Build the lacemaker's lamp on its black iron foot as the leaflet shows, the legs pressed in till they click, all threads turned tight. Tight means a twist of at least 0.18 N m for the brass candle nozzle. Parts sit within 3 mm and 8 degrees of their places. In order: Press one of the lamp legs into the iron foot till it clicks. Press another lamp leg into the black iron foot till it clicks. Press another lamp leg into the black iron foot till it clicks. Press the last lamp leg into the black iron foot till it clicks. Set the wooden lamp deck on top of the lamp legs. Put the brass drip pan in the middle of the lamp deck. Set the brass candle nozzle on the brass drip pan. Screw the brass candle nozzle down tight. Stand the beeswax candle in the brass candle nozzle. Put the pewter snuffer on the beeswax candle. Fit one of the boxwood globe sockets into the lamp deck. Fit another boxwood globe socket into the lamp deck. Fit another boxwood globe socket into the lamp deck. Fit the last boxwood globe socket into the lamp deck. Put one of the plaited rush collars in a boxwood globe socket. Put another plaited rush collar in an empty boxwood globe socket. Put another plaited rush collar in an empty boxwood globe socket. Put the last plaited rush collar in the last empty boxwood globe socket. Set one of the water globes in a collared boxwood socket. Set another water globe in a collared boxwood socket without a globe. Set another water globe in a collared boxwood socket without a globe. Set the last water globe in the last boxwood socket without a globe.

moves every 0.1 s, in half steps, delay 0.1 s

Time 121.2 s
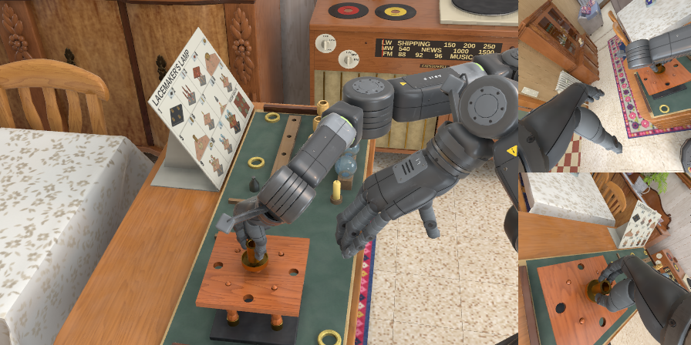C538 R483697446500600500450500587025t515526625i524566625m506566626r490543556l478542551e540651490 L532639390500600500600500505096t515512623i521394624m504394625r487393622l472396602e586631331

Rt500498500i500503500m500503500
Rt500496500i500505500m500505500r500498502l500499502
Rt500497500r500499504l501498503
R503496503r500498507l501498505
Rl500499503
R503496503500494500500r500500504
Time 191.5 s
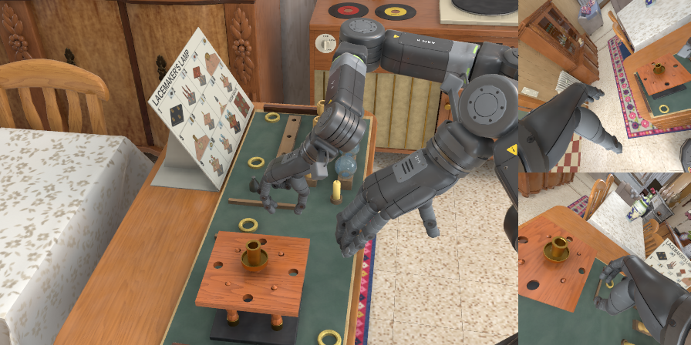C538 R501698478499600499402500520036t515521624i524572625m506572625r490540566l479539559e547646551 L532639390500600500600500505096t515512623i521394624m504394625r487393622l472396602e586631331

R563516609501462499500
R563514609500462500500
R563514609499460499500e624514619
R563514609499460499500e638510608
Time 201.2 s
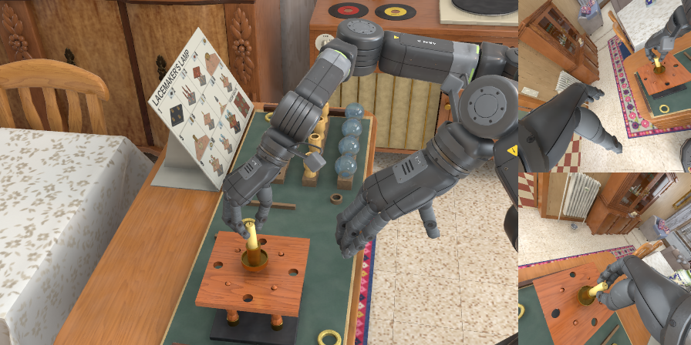C538 R482685446498600496410497457009t515533624i525559626m506556625r490543556l478542551e540640530 L532639390500600500600500505096t515512623i521394624m504394625r487393622l472396602e586631331

Rt503510497i498492497
hold
hold
R503498503
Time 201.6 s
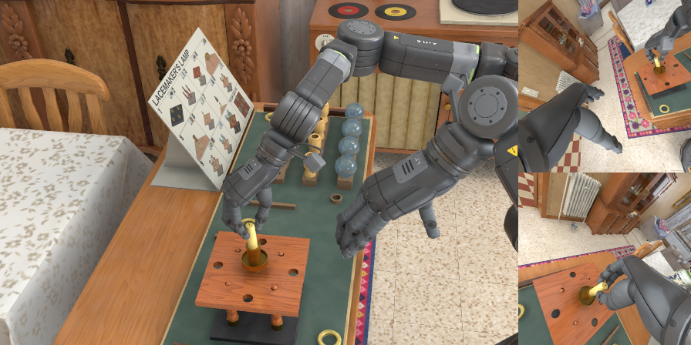C538 R482685446498600496410497457009t515533624i524559625m506556625r490543556l478542551e540640530 L532639390500600500600500505096t515512623i521394624m504394625r487393622l472396602e586631331

R504496504
R506496506
hold
hold
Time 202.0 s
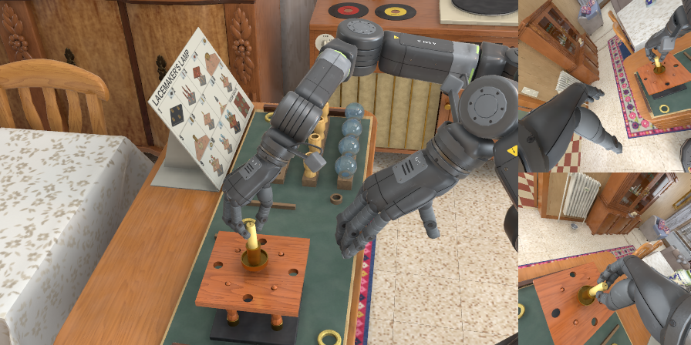C538 R482685446498600496410497457009t515533624i524559625m506556625r490543556l478542551e540640531 L532639390500600500600500505096t515512623i521394624m504394625r487393622l472396602e586631331

hold
R501506501
R501514501
R503518503
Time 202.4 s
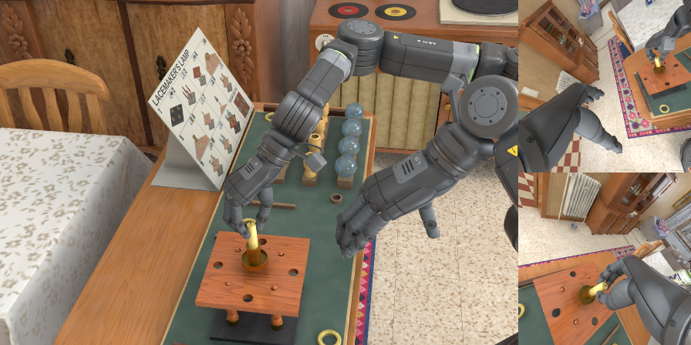C538 R482687446498600496410497457009t515533624i524559625m506556625r490543556l478542551e540641531 L532639390500600500600500505096t515512623i521394624m504394625r487393622l472396602e586631331

R503514503
R503508503
hold
hold
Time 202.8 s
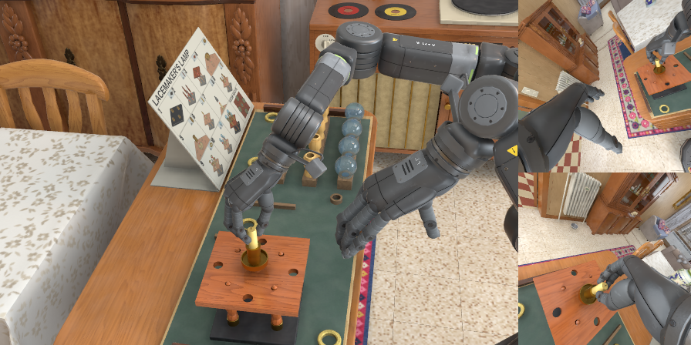C538 R482689446498600496410496457009t515533624i524558625m506556625r490543556l478542551e540642531 L532639390500600500600500505096t515512623i521394624m504394625r487393622l472396602e586631331

Rt501505499i499496499m500499500
Rt500501500i500500501m500500501
Rt500499500i500501500m500501500
Rt500498500i500502500m500502500
Ri500502499m500503499
Rt500498500i500503500m500504500
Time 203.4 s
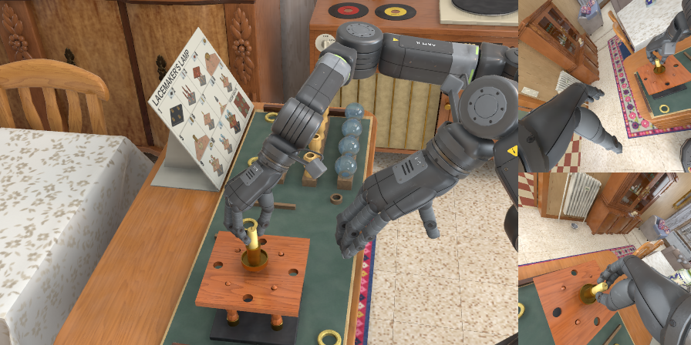C538 R482689446498600496410497457013t515530624i525560626m506557625r490543556l478542551e540642531 L532639390500600500600500505096t515512623i521394624m504394625r487393622l472396602e586631331

Rt500492500i500509500m500511500r500498504l501498502
Rt500490500i499511500m500514501r500499503l501497503
Rt500493500r500498507l500498505
Rm501506500l500499504
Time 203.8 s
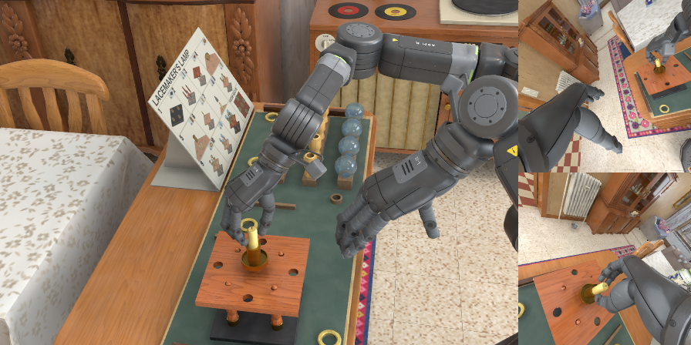C538 R482689446498600496410497457032t515523624i524570626m506569625r490542559l479539553e540642531 L532639390500600500600500505096t515512623i521394624m504394625r487393622l472396602e586631331

Rt500499500r500500504
Rr500500502l501500502
Rr500500502l501500502
hold
R503488503r500500502l500500502
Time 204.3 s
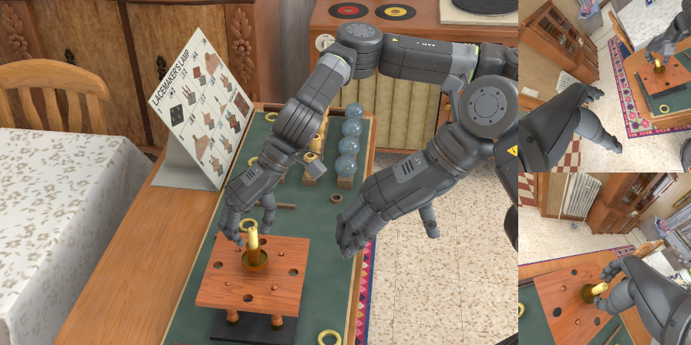C538 R482689446498600496410497457037t515521624i524572625m507573625r490541565l479539558e540642531 L532639390500600500600500505096t515512623i521394624m504394625r487393622l472396602e586631331

R501470501
R501452510r500499501
R501446524500502500500
R500468554500506500500e513480535
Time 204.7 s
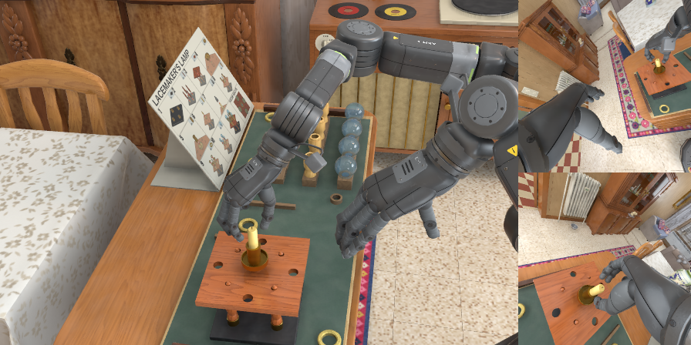C538 R482683447498600496410497457037t515521624i524572625m507573625r490540566l479539560e540639532 L532639390500600500600500505096t515512623i521394624m504394625r487393622l472396602e586631331

R500506582501510499500
R500536605501512499500
R500548613501514499500
R498548612501514499500
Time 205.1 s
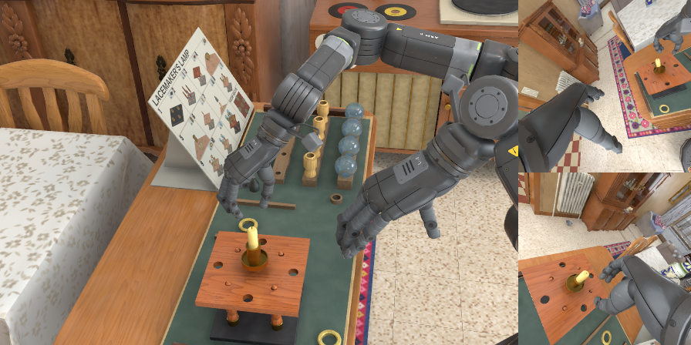C538 R482685463498600497407497463037t515521624i524572625m507573625r490540566l479539560e545641545 L532639390500600500600500505096t515512623i521394624m504394625r487393622l472396602e586630331

R500548610501512499500e537522574
R501548609501512499500e539522571
R500548610501512499500e541518564
R498548609501512499500
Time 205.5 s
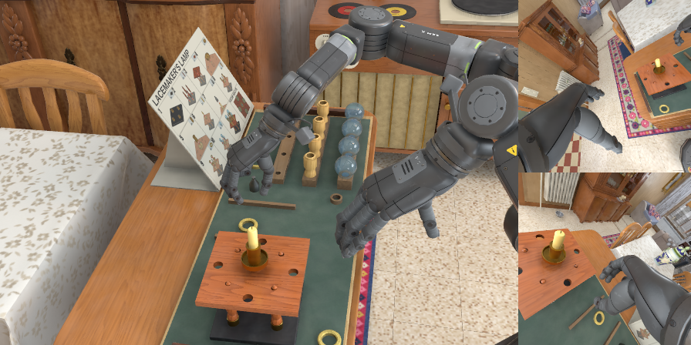C538 R481695485499600498404498471037t515521624i524572625m507573625r490540566l479539560e552645559 L532638390500600500600500505096t515512623i521394624m504394625r487393622l472396602e586630330

R500550610501512499500
R500544610500514500500
R500548610501514499500
R498548609501514499500
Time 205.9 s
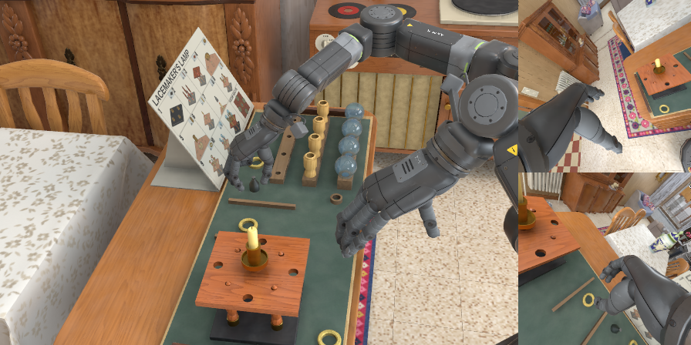C538 R481704506499600498402499480037t515521624i524572625m507573625r490540566l479539560e561650570 L532638391500600500600500505096t515512623i521394624m504394625r487393622l472396602e586631331

R498548609503512500500e540512537
R498546609503512500500
R500546610503512500500
R501548603500512500500
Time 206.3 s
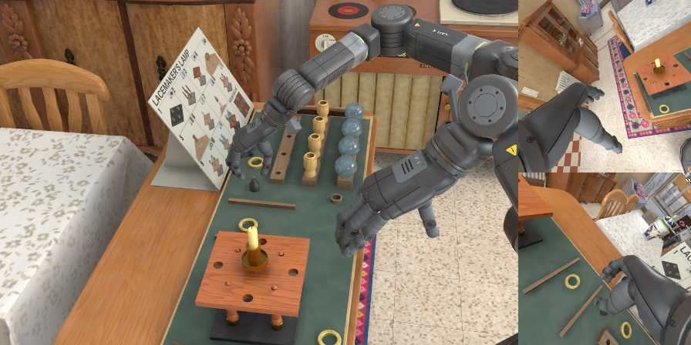C538 R480714527500600500401500488037t515521624i524572625m507573625r490540566l479539560e569653577 L532639391500600500600500505096t515512623i521394624m504394625r487393622l472396602e586631331

R500550593500512500500
R500548568500510500500
R500544537
R501534513
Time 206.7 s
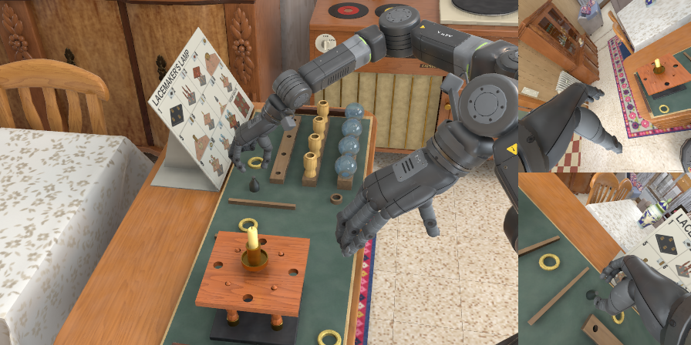C538 R480724544500600499400500495037t515521624i524572625m507573625r490540566l479539560e573657580 L532638391500600500600500505096t515512623i521394624m504394625r487393622l472396602e586631331

hold
hold
hold
hold
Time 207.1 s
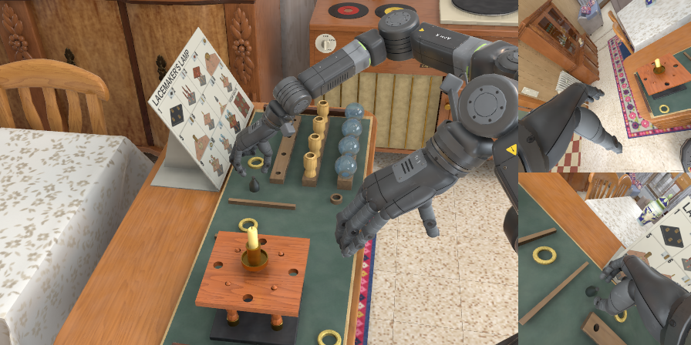C538 R480728545500600500400500495037t515521624i524572625m507573625r490540566l479539560e572658579 L532639391500600500600500505096t515512623i521394624m504394625r487393622l472396602e586631331

hold
R501498499
R501498496
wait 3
R503512500
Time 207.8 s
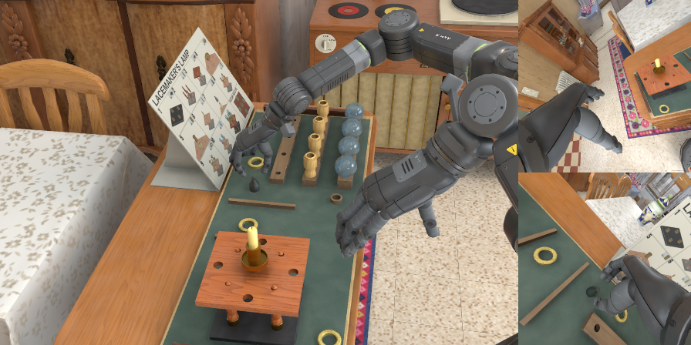C538 R480728544500600500400500495037t515521624i524572625m507573625r490540566l479539560e572658579 L532639391500600500600500505096t515512623i521394624m504394625r487393622l472396602e586631331

R500528500
R500542500
R500544500
R501540501
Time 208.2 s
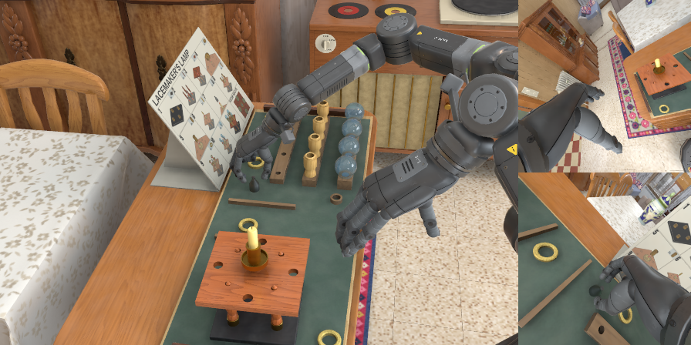C538 R480735544500600500400500495037t515521624i524572625m507573625r490540566l479539560e571661578 L532639391500600500600500505096t515512623i521394624m504394625r487393622l472396602e586631331

R500530500501500501500
R500514500
R501504499
R503498500
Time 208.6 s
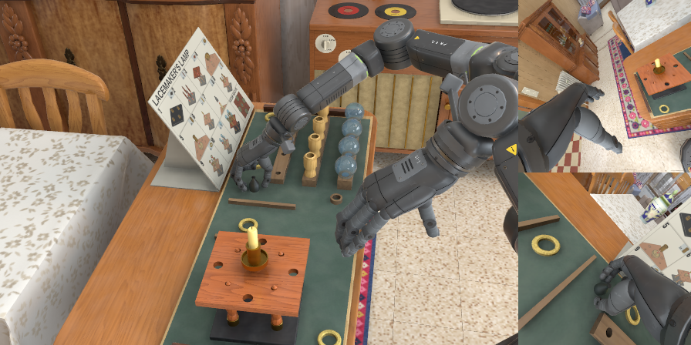C538 R479739544500600500400500495037t515521624i524572625m507573625r490540566l479539560e570663577 L532639391500600500600500505096t515512623i521394624m504394625r487393622l472396602e586631331

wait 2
Rt500505500i500495500m500496500
hold
Rt500505500i500495500m500496500
Rt500504500i500494500m500495500
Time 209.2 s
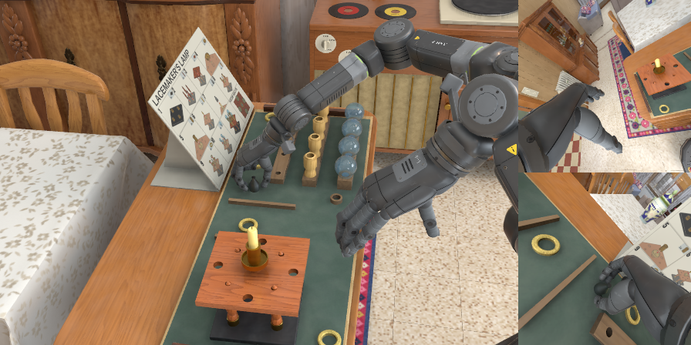C538 R479739544500600500400500495029t515525624i524568626m507570625r490540566l479539560e570663577 L532639391500600500600500505096t515512623i521394624m504394625r487393622l472396602e586631331

Rt500504500i500495500
Rt500504500i500494500m500495500
Rt500501500i500499500m500495500
Rt500499500
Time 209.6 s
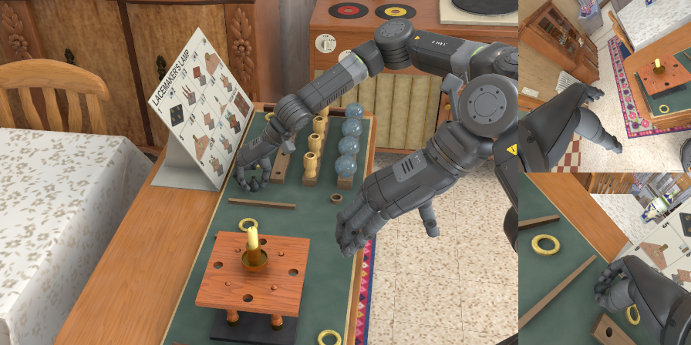C538 R479739544500600500400500495021t515528625i524564626m507564625r490540566l479539560e570663577 L532639391500600500600500505096t515512623i521394624m504394625r487393622l472396602e586631331

Rm500498500
Rt500506499i500495499r500500499
Rt501511498i499493499m500498499r500500497l501500498
Rt501509498i499495499
